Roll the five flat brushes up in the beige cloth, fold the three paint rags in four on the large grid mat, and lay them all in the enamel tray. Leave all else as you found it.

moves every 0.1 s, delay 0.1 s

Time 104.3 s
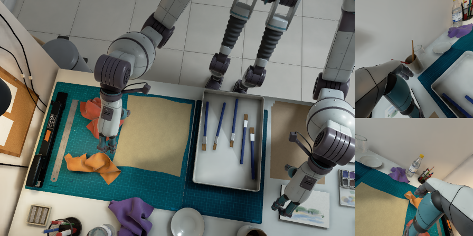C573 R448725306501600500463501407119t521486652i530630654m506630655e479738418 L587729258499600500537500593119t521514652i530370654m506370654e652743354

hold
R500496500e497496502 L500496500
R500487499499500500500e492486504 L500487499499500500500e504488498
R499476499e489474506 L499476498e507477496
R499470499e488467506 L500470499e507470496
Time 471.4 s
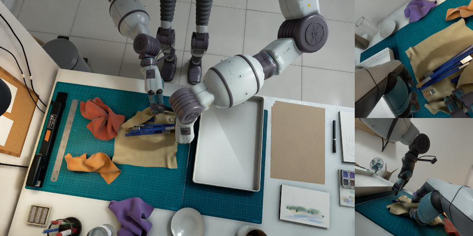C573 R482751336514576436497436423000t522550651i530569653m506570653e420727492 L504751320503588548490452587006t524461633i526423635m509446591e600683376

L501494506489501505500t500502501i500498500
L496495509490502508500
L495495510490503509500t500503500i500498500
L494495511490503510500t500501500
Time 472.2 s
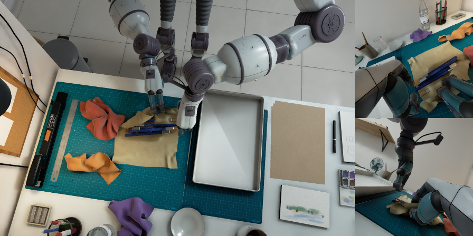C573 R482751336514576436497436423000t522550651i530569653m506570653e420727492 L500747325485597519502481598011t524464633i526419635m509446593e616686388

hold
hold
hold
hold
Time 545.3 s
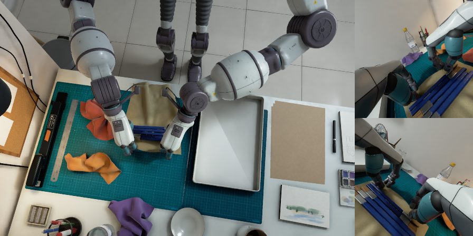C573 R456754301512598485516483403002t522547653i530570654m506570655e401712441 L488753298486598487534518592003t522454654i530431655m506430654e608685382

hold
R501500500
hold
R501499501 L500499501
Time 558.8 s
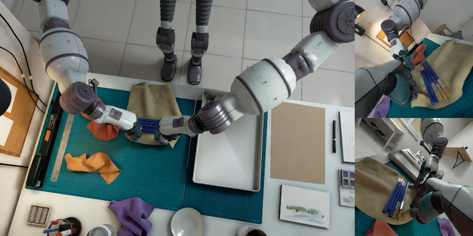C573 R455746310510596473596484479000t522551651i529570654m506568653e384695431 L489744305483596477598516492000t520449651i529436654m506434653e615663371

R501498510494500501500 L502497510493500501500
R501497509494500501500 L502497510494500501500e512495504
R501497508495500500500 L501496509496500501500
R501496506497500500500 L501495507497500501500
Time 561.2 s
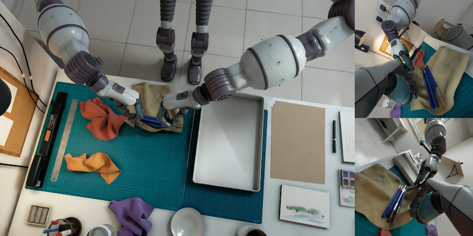C573 R457736323507588454597483482000t522551651i529570654m506568653e374695448 L491734318480589458598517489000t520449651i529436654m506435653e629661379

hold
R499500502499500500500 L501498502498500500500
R498499504498500501500 L502497504497500500500
R498498505497500501500 L503496505497500500500
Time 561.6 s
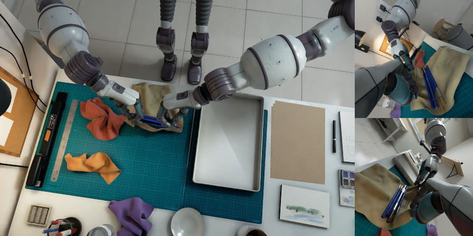C573 R457736323507588454597483482000t522551651i529570654m506568653e374695449 L491734318480588458598517489000t520449651i529436654m506435653e629661379

R499498505496500500500 L504496505497500501500
R498499505496500500500 L503496505496500501500
R498500505497500501500 L503498505496500500500
R499500507496500501500 L502500508496500500500
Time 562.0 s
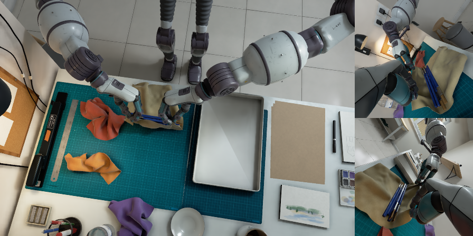C573 R456736325507586450597483483000t522551651i529570654m506568653e373695452 L493732320479586454598517488000t521449651i529436654m506435653e632662382

R501503511494500501500 L502503511495500501500
R501505514493500501500 L503505513493500501500
R502503514493500501500 L503505513493500501500
R502504514494500501500 L502505513493500501500
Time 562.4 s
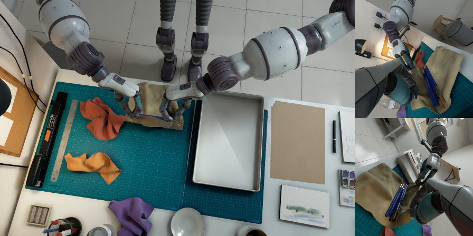C573 R456736328505582443597483484000t522551651i529570654m506568653e371695458 L494733324478582447598517486000t520449651i529436654m506435653e634667387

R502505513494500501500 L502505512494500501500
R501507511494500501500 L502507512494500501500
R502508511495500500500 L502509510494500501500
R502509510495500500500 L502511511495500501500
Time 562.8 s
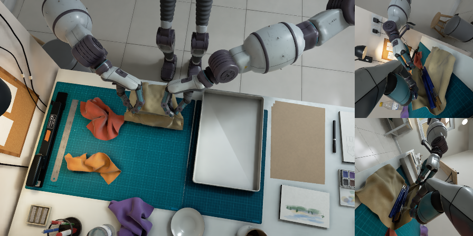C573 R456738333504577436598483486000t522551651i529570654m506568653e370695465 L495735329477577440597517485000t520449651i529436654m506435653e637673394

R501509510495500501500 L502510509495500501500
R501510510495500501500t500506498 L501511510495500500500
R501509509495500501500 L501511509495500500500
R501509507 L501511508
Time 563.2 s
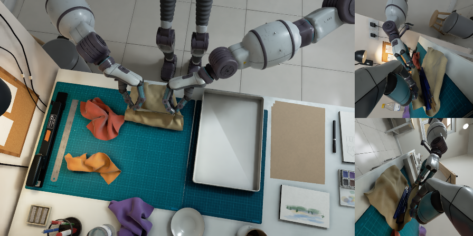C573 R457741337504573431598483487000t522551651i529570654m506568653e370696471 L495738332476573436597517484000t520449651i529436654m506435653e638680401

R501508504498500500500 L501509505498500501500
R501509503 L500509503498500501500
R501509503499500500500 L500510503498500500500
R500507503498500501500 L500509503
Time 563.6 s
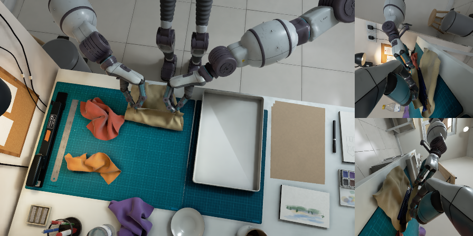C573 R457745339503570428598482488000t522551651i529570654m506568653e370696474 L496743335476570432597517483000t520449651i529436654m506435653e638684406

R500507503 L501509503499500500500
R500508503 L501509503
R500508503499500500500 L501509504499500500500
R500505502 L500505502
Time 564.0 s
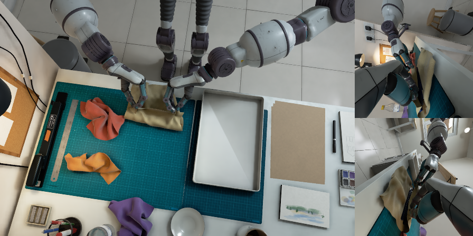C573 R457747340503568427598483488000t522551651i529570654m506568653e370697475 L496746336476569431597517483000t520449651i529436654m506435653e637687409

hold
hold
hold
hold
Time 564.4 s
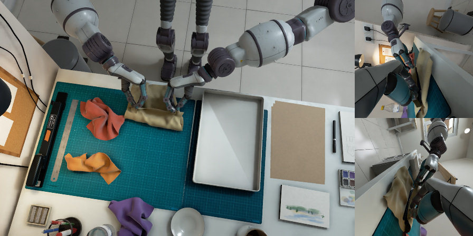C573 R457749341503568426598483488000t522551651i529570654m506568653e370697476 L496748337476568431597517483000t520449651i529436654m506435653e637688410

hold
R500501502499500500500 L501502502499500500500
R500503503498500500500 L501503503498500500500
R500504505498500500500 L501504505497500501500
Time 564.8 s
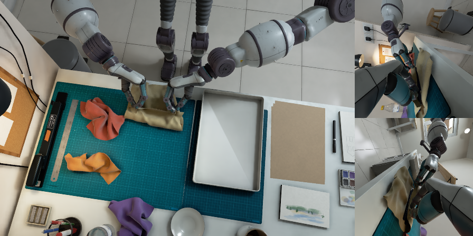C573 R457749341503567426598483488000t522551651i529570654m506568653e370697476 L496748337476568431597517483000t520449651i529436654m506435653e637688410

R500502504498500501500 L501502504
R500502503t500503499i500496499m500501500 L501502504t502497499i500503499m500499500
R500501502499500500500t500497501i501500500m500503501 L501500502499500500500t501502501i500498500m500497501
R500501502t500491502i501505501m500507502 L501501502t501509502i500491501m500492502
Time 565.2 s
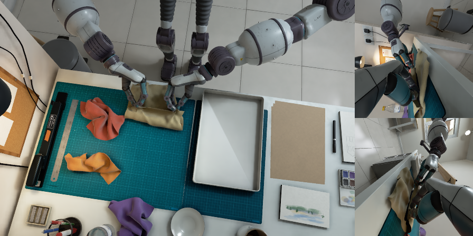C573 R457750343502565424598483489000t522551651i529570654m506568653e370697478 L496749338475566429597517482000t520449651i530435654m506435653e637690414

R500501503t500492502i500503501m500504501 Lt501506502i500495501m500496502
R500501503t500491501i500506501m500506501 L500500502t500507501i500493501m500494501
R500500503t500497500i500501500m500501500 L501500503t500502500i500498500m500499500
R500497505502500500500t500496500i500504500m500504500 L502498505502500500500t500504500i500496500m500496500
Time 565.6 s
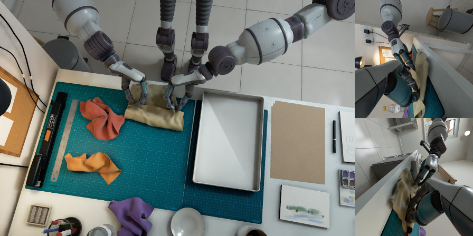C573 R457751344503565424598483489010t522543653i530574655m506574654e370696479 L496749339475565428597517482007t521456653i530428655m506428655e637691415

R499494508504500499500t500499500i500501500m500501500 L503495507504500499500t500501500i500499500m500500499
R499492509505500499500t500496500i500504500m500504500 L504492508505500499500t500504500i500497500m500496500
R499492509505500499500t500499500i500501500m500501500 L504493509505500499500t500501500i500499500m500499500
R499492509505500499500t500496500i500504500m500504500 L503493509505500499500t500504500i500496500m500495500
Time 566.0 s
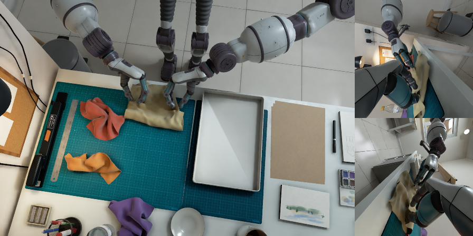C573 R457749347503568427598483488017t522539653i530577655m506577655e369695480 L498748342476569431597517483013t521459653i530425655m506426654e639688414

R499493508505500499500t500499500i500501500m500501500 L504493508506499499500t500501500i500499500m500499500
R500493506508504497500t500495500i500504500m500504500e505505505 L502493504509498500500t500504500i500496500m500496500e504486488
R500494504512508494500t500499500i500501500m500501500e513513507 L501493501513496500500t500501500i500499500m500499500e501486484
R501494503514510493500t500496500i500504500m500504500e515515506 L501494499515494499500t500504500i500496500m500496500e499487483
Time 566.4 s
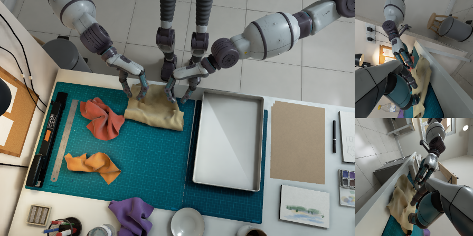C573 R457746350503574433597482485023t521536653i530580655m506580655e368694482 L499745345477575438597518486019t521462653i530423655m506422655e642683411

R500494502514511493500t500499500i500501500m500501500 L501494500516494499500t500501500i500499500m500499500
R500495503513511493500t500496500i500504500m500504500 L501494500516494499500t500504500i500496500m500496500
R500495502513511493500t500499500i500501500m500501500 L501494500516494499500t501501500i500499500m500499500
R499494502513511493500t500496500i500504500m500504500 L501494500515494500500t501504500i500496500m500496500
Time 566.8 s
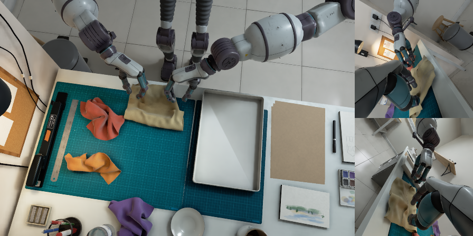C573 R457744352503584446592477468028t521534653i530582655m506583655e374700484 L500743346482585451598518496024t521464653i530420655m506419655e641678405

R500494502514511492500t500499500i500501500m500501500 L501494499515494500500t500501500i500499500m500499500
R500495502514511492500t500496500i500504500m500504500 L501495499515494499500t500504500i500496500m500496500
R500495502513510493500t500499500i500501500m500501500 L501495499516495499500t500501500i500499500m500499500
R499495502513510493500t500496500i500504500m500504500 L501495499516495500500t500504500i500496500m500496500
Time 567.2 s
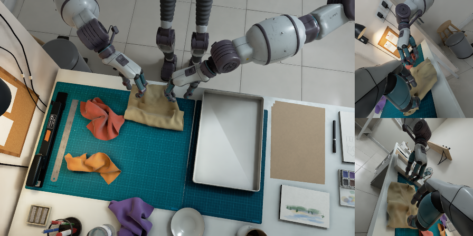C573 R457742354506594465582475448035t521530653i530586655m506586655e378704483 L500741347487595472598517510031t521467653i530416655m506416655e640675400

R499495502513511493500t500499500i500501500m500501500 L502495499516494500500t500501500i500499500m500499500
R499495502514511493500t500495500i500504500m500504500 L501496500516494499500t500504500i500496500m500496500
R499495503514510493500t500499500i500501500m500501500 L502495499515494499500t500501500i500499500m500499500
R498495502513510493500t500495500i500504500m500504500 L501495499515494499500t500505500i500496500m500496500
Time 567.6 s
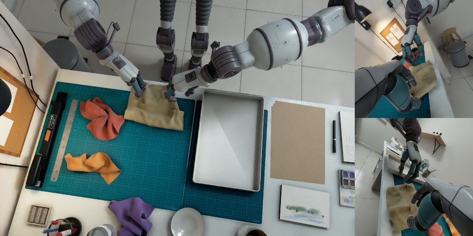C573 R457741356511597480572478434040t521528653i530589655m506589655e381707482 L501740347488599491597513520036t521470653i530414655m506413655e638673395

R499496502513510493500 L502497499515494499500t500506500i500495500m500495500
R500498502508506496500e507505498 L501497499509497500500
R500499501503502499500
R500500501
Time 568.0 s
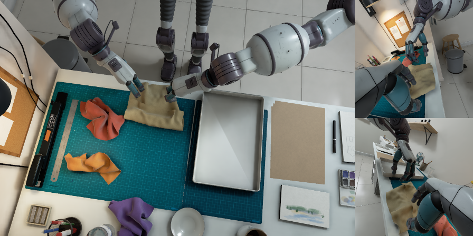C573 R456739357519598497559486421049t521523653i530593655m506593655e383708480 L502738348489599511595507530048t521476653i530408655m505407655e637671393

R500500500500500500500
R500501500500499500500 L499501501t500499500i500501500m500501500
R502504501500494502500 L497504503499500499500
R503506502499488504500 L495507505498501498500t500498500i500502500m500502500
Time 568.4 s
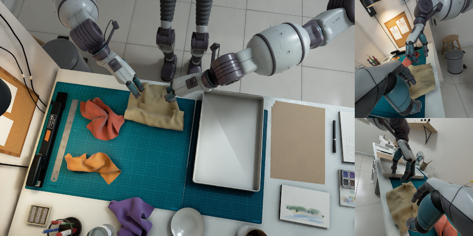C573 R456739357519598497559486421049t521523653i530593655m506593655e384708480 L502738348489599511595507530049t521477653i530407655m505407655e637671393

R504507502499485505500 L493508506497502498500t500497500i500502500
R504508502499484506500 L493508506496502498500t501493499i500504499m500502499
R505509502500484506500 L493508506496502498500t500501500i500501500m500501500
R505508502500485505500 L494508506496502498500t500498500i500503500m500502500
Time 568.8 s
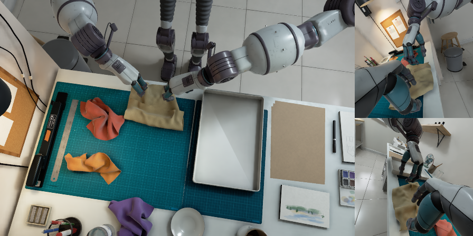C573 R458742358513599499574490434050t521523653i530593655m506593655e380706474 L499741350492599507596506527043t521473653i530410655m505409654e635674393

R505508502500485505500 L493508506497502498500t500501500i500501500m500501500
R505508503499484505500 L493508507497501498500
R504508503499484505500 L493508507496501498500t500495500i500503500m500502500
R504509502500485505500 L494509506496502498500t500499500i500501500m500502500
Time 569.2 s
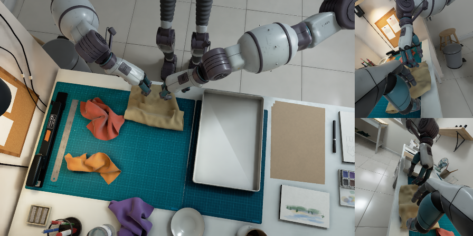C573 R460746360505600500588496452050t521523653i530593655m506593655e379704467 L497744352495600503597504525041t522473653i530412654m506410654e632676393

R503510501500489503500 L496510504t500497500i500502500m500501500e496503498
R503511500500493501500 L497511501t500501500i500499500m500501500
R502513500500495500500 L498512500
R502512500500495500500 L498513501
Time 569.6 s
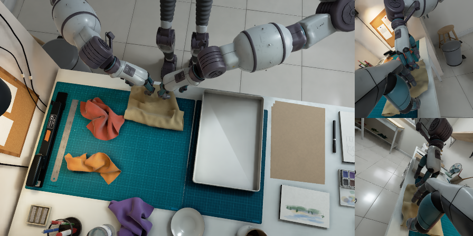C573 R461750360500600500595500468050t521523653i530593655m506593655e379703462 L495748354497600499597503523037t522470653i530414654m506412654e630678392

R501512500500496500500 L499513501
R501511499500496500500 L499512500
R501508500
L500503500
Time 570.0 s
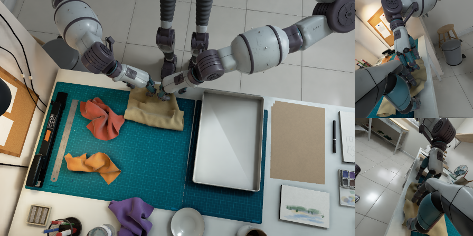C573 R461754360500600500596500473050t521523653i530593655m506593655e380704461 L494753354497600499597503523038t522471653i530413655m506413654e629681393

hold
hold
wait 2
R501501500t500503500i500497500m500498500 Lt500499500i500502500m500502500
Rt501504500m500499500 L499500500m500501500
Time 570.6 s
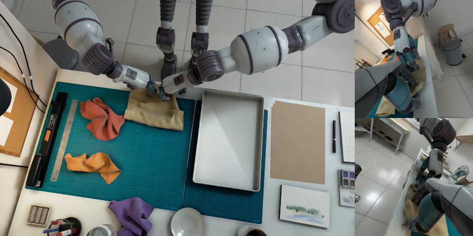C573 R462755360501600499597499475049t521523653i530593655m506593654e380704461 L494754354497600499597503523038t522471653i530413655m506413654e629681393

R501501500t501509499i500494499m500498500 Lt500495499i500504499m500502499
R501501500t501512498i500492498m500496499 L499500500500500501500t500499500i500502500m500502500
Rt501511498 Lt500497500i500504500m500504500
R501501500t500508499i500495500m500496500 L499500500t500498501
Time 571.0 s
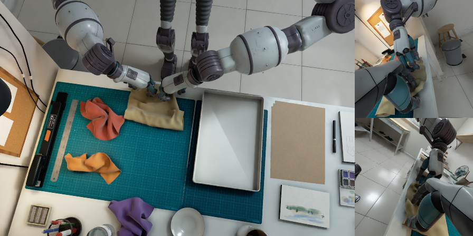C573 R462755360500600499597499475037t522531652i530587654m505591654e381704460 L494754354496600499597504523032t522468652i530416654m506415654e629681393

R501500499i500497500m500497500 Li500504500m500504500
R501500499t499494502i500502501m500500501 L499500499t500497500i500504500m500504500
R501501500t499496502i500500501m500497501 L499500499500500501500t499496500i500504500m500504500
R501500500t499499501i500499501m500495501 Lt499496500i500504500m500504500
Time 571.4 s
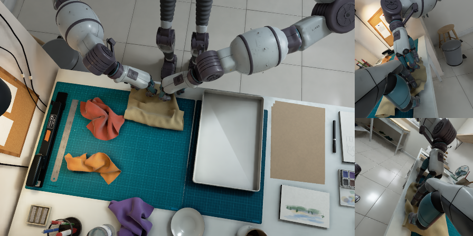C573 R462755360500600499597500475025t522538651i530582653m505587653e381704460 L494754354496600499597504523026t522466653i530420654m506419654e628681393

R501501500t500503501i500497501m500492501 Lt500496500i500504500m500504500
R501501500t500504500i500495500m500490500 L499500500499500501500t500496500i500504500m500504500
R501501500t500504500i500495500m500495500 Lt500496500i500503500m500504500
Rt500505500i500494500m500495500 Lt500496500i500504500m500504500
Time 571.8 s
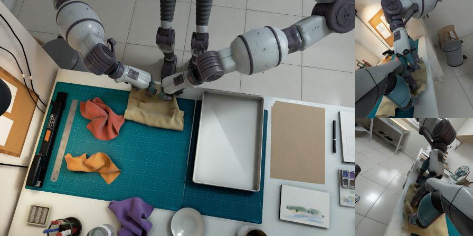C573 R463755360500600499597499475023t521537653i530580655m505580655e381704460 L493754354494600499597506523016t521461653i530425654m506425654e629681394

R501501499i500495500m500495500 L499500499t500496500m500504500
Rt500504500i500494500 L499500499t500496500i500504500m500504500
Rt500505500i500494500m500495500 L499500499500500501500t500495500i500505500m500504500
R500501500t500505500i500494500m500495500 Lt500495500i500505500m500505500
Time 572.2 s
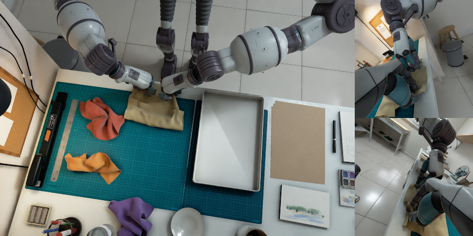C573 R464755359500600499597499475011t522542653i530573655m505574654e382705459 L493754354494600499597506523007t522457653i530429655m506429654e628682394

Rt500505500i500493500m500495500 Lt500495500i500506500m500505500
Rt500505500i500493500m500495500 Lt500494500i500506500m500505500
Rt500505500i500493499m500495500 L500500500t500494500i500507499m500505500
R499501499501500500500t500506500i500493499m500494500 Lt500494500m500505500
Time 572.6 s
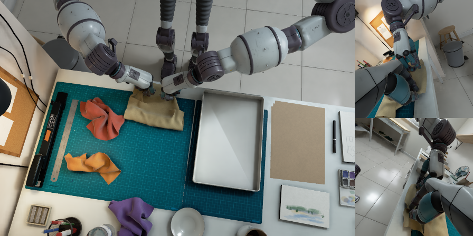C573 R464755359500600499597499475001t522546654i530567656m505569655e382705459 L493754354493600499597507523000t521452654i530434656m506435655e629682394

R498497499501500498500t500507499m501494499 L501496499501501501500t500495498i500505498m500502499
R496493498501500495500t500504499i499496499m501494500 L502493498501502502500t501490497i500507498m501504498
R496490497501500494500t501509498i499493498m500498499 L502490496502503503500t501485495i499509497m501505497
R497490497501500493500t501514496i499490497m500498499 L501490498502503503500t502484495i499510496m501506497
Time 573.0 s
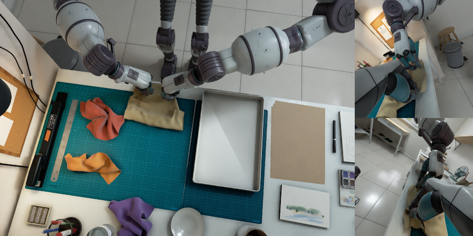C573 R464754359504600500597497475000t521547655i530565656m506563655e381704460 L493752353492600499597508522000t521450654i530438655m506436655e629680393

R497490498501500493500t502518494i499488495m500498497 L502490497502503503500
R497491498501501494500m500498498 L502491498502503503500
R499494499500501496500i499489496 L501494498t502484495
R500498499500500498500
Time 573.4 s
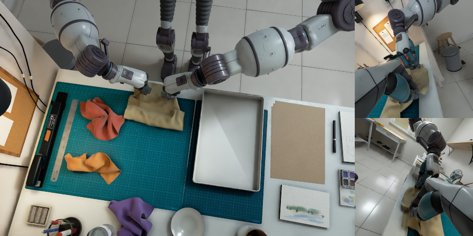C573 R463749358513599502596488474000t519552653i530562654m506563653e380704460 L494748352488599502598512518000t521450654i530439654m506437655e631677392

Rt504513496
R500500500
Rt503500500i500502500m500502501
R500500500
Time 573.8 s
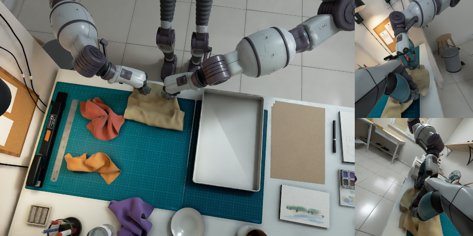C573 R463749358515599501596486474000t519552653i530562655m505563653e380704460 L493748352487599503598512517000t520451654i530440654m506437655e631677392

hold
Rt502502499i500500499m501500500
Rt502503499i500499499m500499500
Ri500498499m500499500
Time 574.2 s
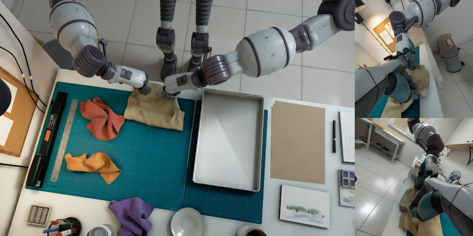C573 R463749358514599502596486474000t519551653i530564655m506564654e380704460 L493748352487599503598512517000t520451654i530440654m506437655e631677392

Rt502504499
hold
Rt502503500
hold
